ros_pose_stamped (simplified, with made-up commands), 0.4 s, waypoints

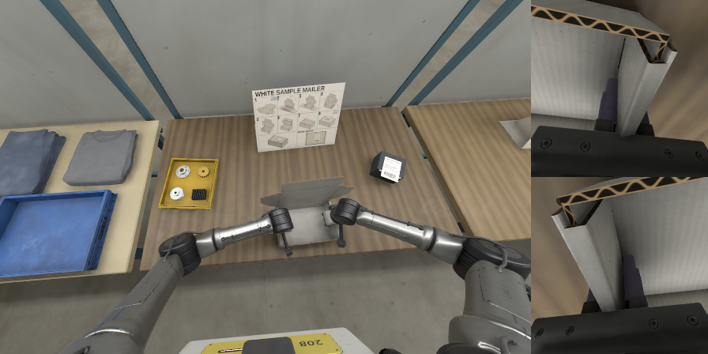R 342 -297 30, 1 0 -100, -6 100 0, 13. L 325 -64 30, 0 0 -100, -5 100 0, 9. Base. Head -4 66. Camera 220 -4 816, 41 -3 -91, -7 -100 0
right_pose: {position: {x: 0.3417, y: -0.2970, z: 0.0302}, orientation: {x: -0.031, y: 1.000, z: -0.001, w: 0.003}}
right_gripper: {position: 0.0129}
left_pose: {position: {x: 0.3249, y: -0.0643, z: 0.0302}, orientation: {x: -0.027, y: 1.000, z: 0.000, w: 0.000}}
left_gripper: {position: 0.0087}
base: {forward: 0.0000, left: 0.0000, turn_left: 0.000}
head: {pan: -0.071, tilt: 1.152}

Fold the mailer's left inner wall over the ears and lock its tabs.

right_pose: {position: {x: 0.3389, y: -0.2969, z: 0.0241}, orientation: {x: -0.032, y: 0.999, z: 0.000, w: 0.000}}
right_gripper: {position: 0.0127}
left_pose: {position: {x: 0.3231, y: -0.0634, z: 0.0143}, orientation: {x: -0.032, y: 0.999, z: -0.001, w: 0.000}}
left_gripper: {position: 0.0237}
base: {forward: 0.0000, left: -0.0001, turn_left: 0.000}
